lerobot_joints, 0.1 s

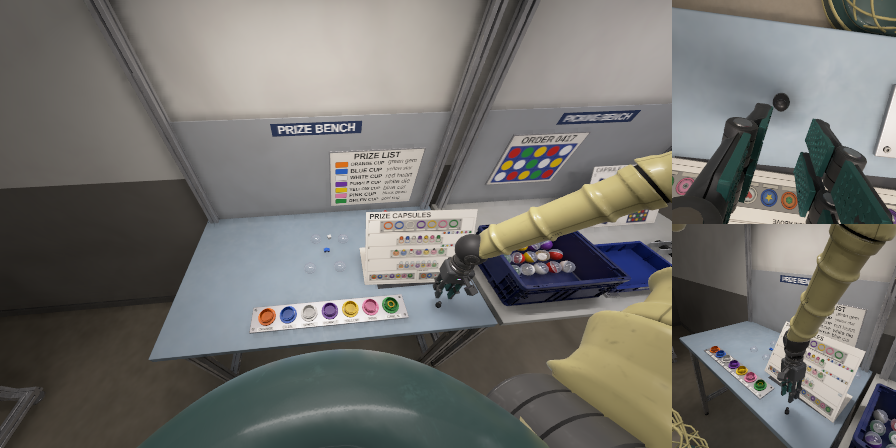R joints 141 55 -9 130 78 32 -110, 450 -455 94, 0 1 -100, 24 97 1, 31. Torso joints 837. Base. Camera 129 -14 827, 69 -12 -71, -17 -99 0
{"j1.pos": 141.5, "j2.pos": 54.6, "j3.pos": -9.4, "j4.pos": 130.1, "j5.pos": 78.5, "j6.pos": 32.4, "j7.pos": -109.8, "grip.pos": 28, "t1.pos": 836.6, "forward.pos": 0.0, "left.pos": 0.0, "turn_left.pos": 0.0}

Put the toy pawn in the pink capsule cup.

{"j1.pos": 141.7, "j2.pos": 55.1, "j3.pos": -9.8, "j4.pos": 129.7, "j5.pos": 78.2, "j6.pos": 33.0, "j7.pos": -110.3, "grip.pos": 28, "t1.pos": 836.3, "forward.pos": 0.0, "left.pos": 0.1, "turn_left.pos": 0.0}
